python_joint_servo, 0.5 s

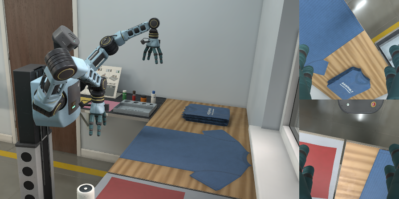R joints 153 36 -126 143 -50 61 170, 264 -111 231, 0 0 -100, 0 100 0, 112, tips 19 -66 131, 19 66 131, -19 66 131, -19 -66 131. L joints 147 34 -137 46 127 -115 -49, 488 389 493, 0 1 -100, -64 77 0, 112, tips 19 66 131, 19 -66 131, -19 -66 131, -19 66 131. Torso joints 692. Base. Camera 565 -1370 779, -4 95 -30, 100 6 5
right.servo_j([2.672, 0.626, -2.202, 2.496, -0.880, 1.066, 2.967])
right.gripper.move(0.112)
right.move_thumb(0.019, -0.066, 0.131)
right.move_index(0.019, 0.066, 0.131)
right.move_middle(-0.019, 0.066, 0.131)
right.move_ring(-0.019, -0.066, 0.131)
left.servo_j([2.565, 0.589, -2.385, 0.802, 2.225, -2.013, -0.848])
left.gripper.move(0.112)
left.move_thumb(0.019, 0.066, 0.131)
left.move_index(0.019, -0.066, 0.131)
left.move_middle(-0.019, -0.066, 0.131)
left.move_ring(-0.019, 0.066, 0.131)
torso.move(0.692)
base.move(0.000, 0.000, 0.000)

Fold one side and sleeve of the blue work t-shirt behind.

right.servo_j([2.663, 0.614, -2.200, 2.483, -0.879, 1.065, 2.965])
left.servo_j([2.551, 0.584, -2.385, 0.781, 2.224, -2.014, -0.861])
base.move(0.015, 0.031, -0.078)
